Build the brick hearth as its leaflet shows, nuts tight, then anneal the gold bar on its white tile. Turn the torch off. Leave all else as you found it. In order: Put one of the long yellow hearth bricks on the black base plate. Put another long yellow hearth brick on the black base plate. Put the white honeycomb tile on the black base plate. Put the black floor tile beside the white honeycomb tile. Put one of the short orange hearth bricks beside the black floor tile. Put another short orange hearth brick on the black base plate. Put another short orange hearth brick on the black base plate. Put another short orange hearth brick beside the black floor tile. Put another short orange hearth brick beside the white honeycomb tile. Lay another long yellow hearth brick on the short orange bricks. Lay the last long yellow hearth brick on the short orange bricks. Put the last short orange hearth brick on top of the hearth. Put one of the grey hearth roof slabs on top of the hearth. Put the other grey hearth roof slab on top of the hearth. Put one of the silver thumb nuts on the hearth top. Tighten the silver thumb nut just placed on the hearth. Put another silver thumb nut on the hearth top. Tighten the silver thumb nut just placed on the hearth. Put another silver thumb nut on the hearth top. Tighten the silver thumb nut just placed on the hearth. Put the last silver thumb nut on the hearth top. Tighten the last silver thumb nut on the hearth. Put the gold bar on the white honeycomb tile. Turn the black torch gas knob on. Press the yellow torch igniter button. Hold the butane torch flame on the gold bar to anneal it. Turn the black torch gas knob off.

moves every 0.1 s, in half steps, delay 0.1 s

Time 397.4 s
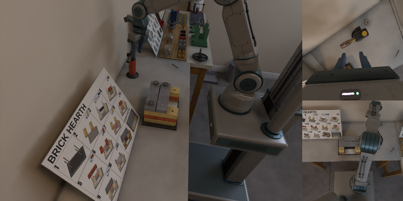C542 R486624478489599507553500585042e569534440

R472486594501420506500
R472484594501420506500
R472486592499422506503
R475496584499424506500
R480514569499432504500
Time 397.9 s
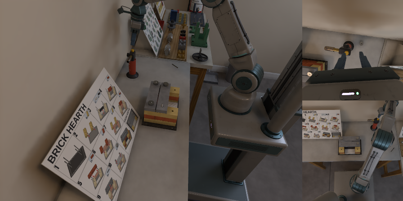C542 R479620502482598497487501599045e564544460

R488552545498456502500
R492592526
R496616511
R499620504500500502500
R500616500
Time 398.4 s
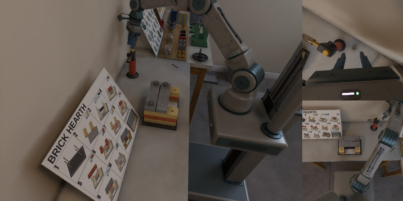C542 R476633513482598490456501590045e559557472

R502608500
R502586500
R500560500
R500530500
hold
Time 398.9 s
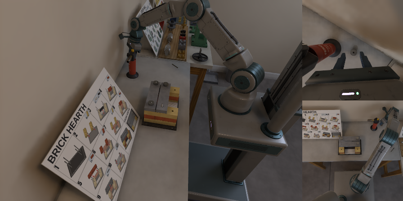C542 R476660513481598490456501590045e555564477

hold
hold
hold
R499514504
R499528506502500500500
R499538504
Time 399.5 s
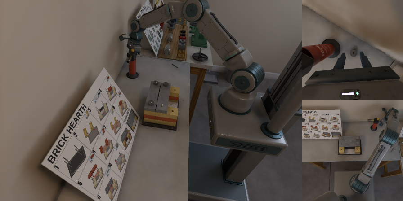C542 R476662513481598490456501590045e555565477

R500534500
R500522500
hold
hold
R500498500500500500460
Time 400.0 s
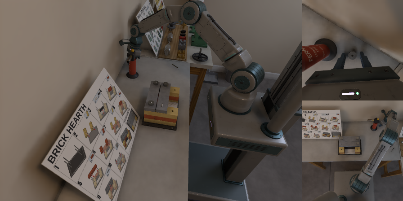C542 R476668514481598491456500590045e553569478

R500498500500500500460
R500500500500500500475
hold
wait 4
R506482499
R514466497
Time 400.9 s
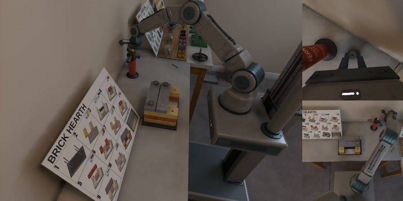C542 R476668513481598491456500590024e553569478

R533458494
R553462488500498500500
R558466481498486500500
R554466472498472500500
R550466462500458498500
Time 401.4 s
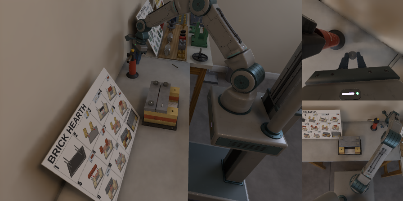C542 R486659511481598489451500587024e561558476

R549464455500450498500
R548462451500444498500
R550462450498444498500
R548462451498444500500e545466492
R548464449498444500500
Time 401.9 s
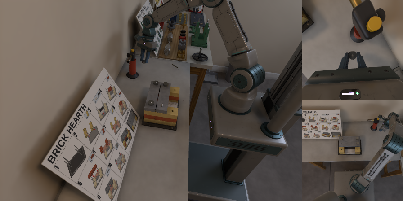C542 R497651501487598484421500561024e571548474

R543466445500446500500
R540468442500448498500
R535470437500450498500
R533474435498452498500
R528476430498452500500
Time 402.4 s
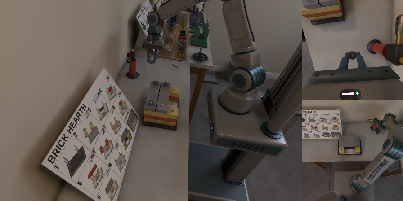C542 R509642485497598480401500515024e580540469

R527478424500452500500
R525476412500450500500
R522476398500446500500
R521478391498444500500
R518482387498446500500
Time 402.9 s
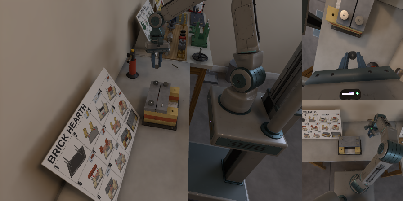C542 R515636463506598481404500471024e585533459

R514486386500450498500
R510486386500452498500
R506488387500452500500
R506488387498454500500
R506488385498454500500
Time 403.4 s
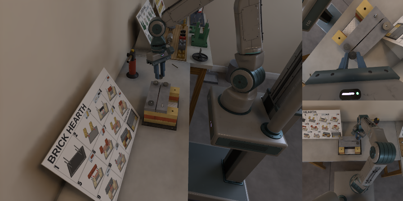C542 R519632435514598485426500433024e586529449

R506488385498454500500
R506490387500454500500
R505492391500456500500
R503502406500462500500
R501516429498472500500
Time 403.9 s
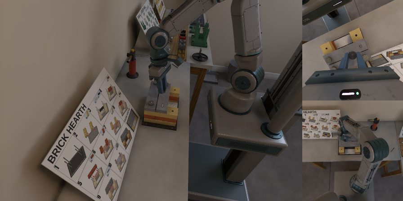C542 R520630406518598491457500410024e581529442

R501530461498484500500
R499538486
R500526498
R500512502
hold
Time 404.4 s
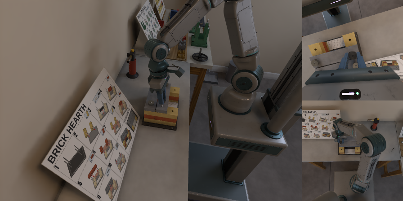C542 R520636399519598493467499406024e574532442

hold
hold
R502504500
R502508500
R502512500
R500514500
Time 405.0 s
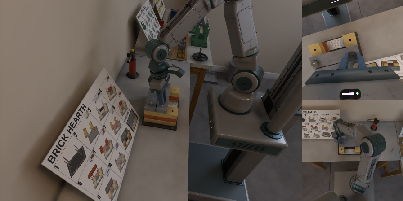C542 R521638399519598492467499406024e573532442

R500514500
R500514500
R500514500
R500514500
hold
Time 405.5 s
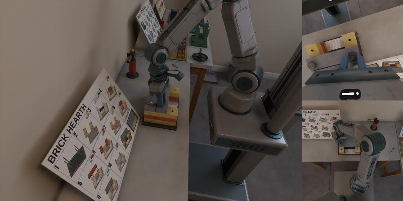C542 R521641399519598492467499406024e571534442

R502504502
hold
hold
R500500500
hold
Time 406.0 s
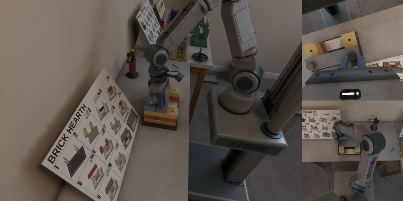C542 R521642399519598492466499406024e571534442

hold
hold
R500500500500500500510
R500500500500500500509
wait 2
R500500500503500504500
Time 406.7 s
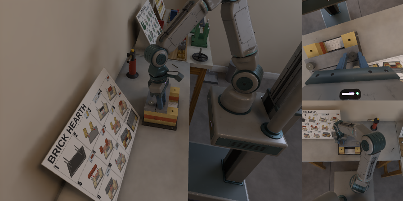C542 R521642399519598492466499406033e570534442

R500504502506500513500
R502506502508500523500
R502504502511500526500
R502500500511498525500
hold
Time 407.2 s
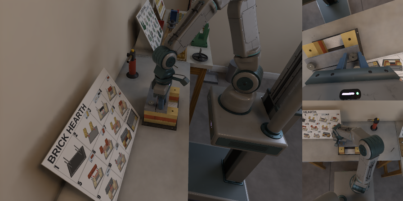C542 R521643399504600498466500406033e576530438

R500500500501500506500
hold
R500500500500500500483
hold
R500500502
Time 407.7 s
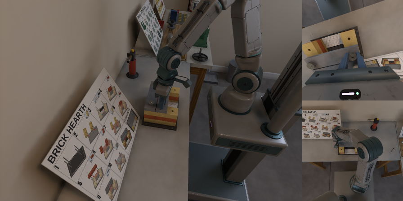C542 R521643399500600500467500406024e579529435

hold
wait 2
R500500502500546500500
R500500502500592500500
R500500502502620500490
R500500502502622500500
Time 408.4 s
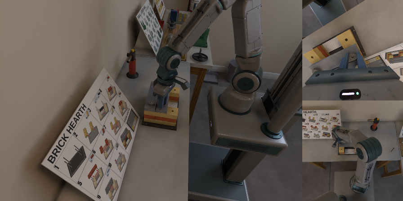C542 R521643399500600499441500419024e580528433

R500500502502622502500
R503498504502622502500
R503498504502622500500
R503498504500622500500
R503498504500620500500
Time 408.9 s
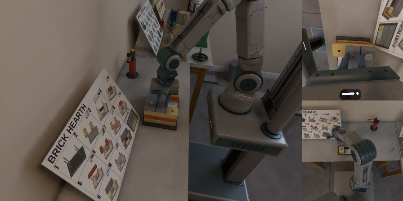C542 R521643399500600500401500511023e582527427

R503498504502620500500
R503498504502622500500
R504498501502622500500
R504498501502622500500
R504498501502620500500
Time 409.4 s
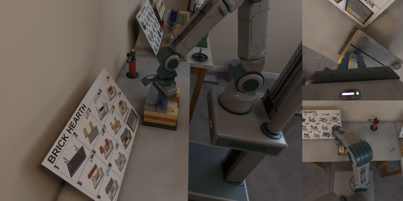C542 R520643399500600500450500587023e583526423

R504498501502622500500
R504498501500622500500
R504498501502622500500
R504498501502620500500
R504498499502620500500
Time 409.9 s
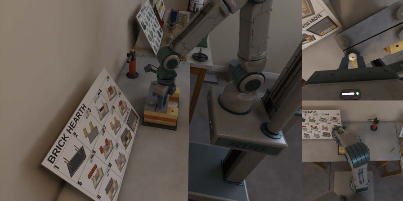C542 R520643399500600500559500580023e584526420

R504498499502622500500
R504496499502622500500
R504496499500620500500
R502496500500620500500
R502496500502622500500
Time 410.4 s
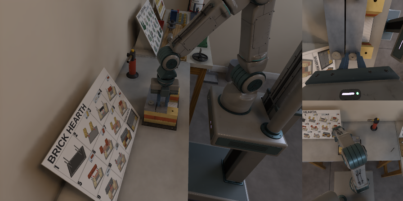C542 R521643399500600500599500489023e585526416

R502496500502622500500
R502496500502612500510
R502496500500574502500
hold
R500500500500506500500
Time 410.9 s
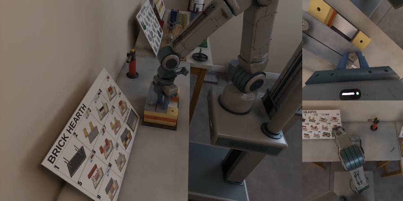C542 R521643399500600500550500414033e586526414

R500500500502492498500
R500500500500454500500
R500502500500410500500
R500500502500384500500
R500500500500380498500
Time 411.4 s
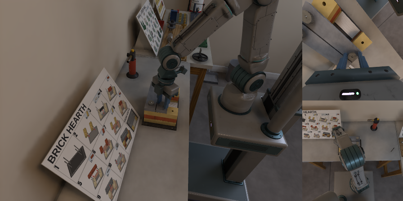C542 R521643399500600500572500430033e586526414

R500500500500380498500
R500500500500380498500
R500500500500378500500
R500500500498378500500
R500500502498380498500
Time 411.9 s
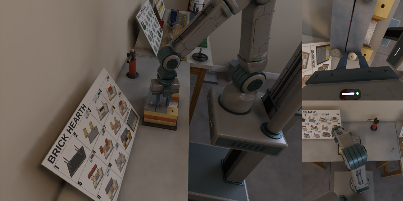C542 R521643399500600501596500527033e585526417

R500500502500380498500
R500500500500380500500
R500500500500378500500
R500500500500378498500
R500500500500380498500e491502520
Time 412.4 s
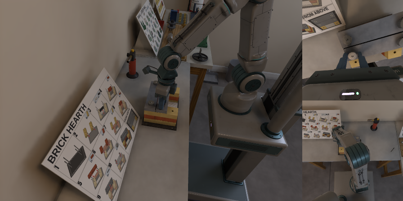C542 R521643399500600500525500597033e584526420

R500500500500380498500
R500500502500380500500
R500500500500380500500
R500500500500380498500
R500500500500378498500
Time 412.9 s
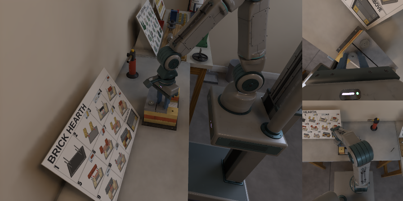C542 R521643399500600500429500570033e583526424

R500500500498378498500
R500500500498380500500
R500500502500380500500
R500500500500380500500
R500500500500380498500
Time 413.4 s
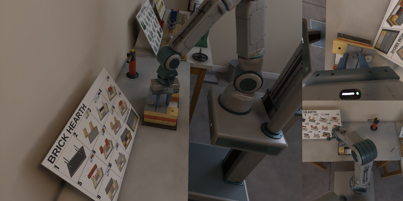C542 R521643399500600500404500473033e581527429

R500500500500380498500e488508533
R500502500500386498500
R500500500500426500500
R500500500500470500500
hold
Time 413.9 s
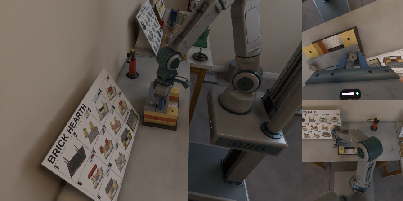C542 R521643399500600500465500406033e579529435

R500500500500500500483
hold
R500502500
hold
hold
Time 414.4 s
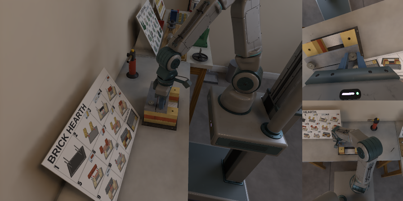C542 R521643399500600500467500406025e579529435

hold
R502502502500546500500
R502502502500594500500
R502502502500620500500
R502500502500622502500
R502500502502622502500
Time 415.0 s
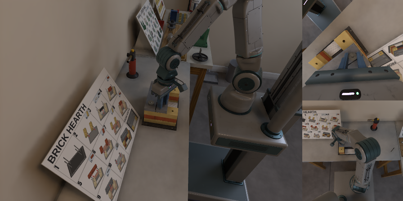C542 R521643399500600500426500433025e580528432

R502500502502622500500
R502500502500624500500
R502500502500624500500
R502500502500622500500
R502500502502622500500
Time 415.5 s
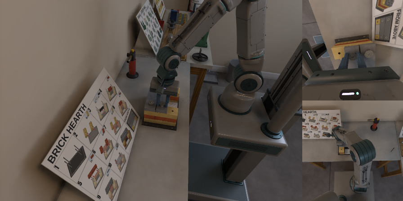C542 R521643399500600500405500531025e582527426

R502500502502622500500
R502500502502624500500
R504500501500624502500
R504498501502622502500
R504498501502622500500
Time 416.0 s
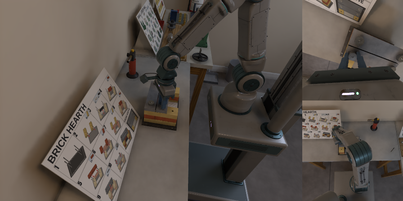C542 R520643399500600500479500598025e583526422

R504498501500622500500
R504498501500622500500
R504498501500622500500
R504498499500622500500
R504498499500624500500
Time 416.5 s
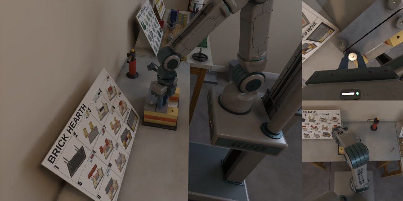C542 R520643399500600500574500567025e584526419

R504498499500624500500
R502498500500622500500
R502498500500622500500
R502498500500622500500
R502498500500622500500
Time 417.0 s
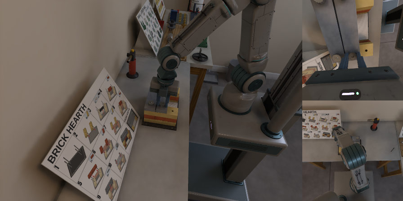C542 R521643399500600500598500480025e585526416

R502498500500614500510
R502498500502574500508
R502498500502524500500
R500500500500460500500
R500500502498410500500
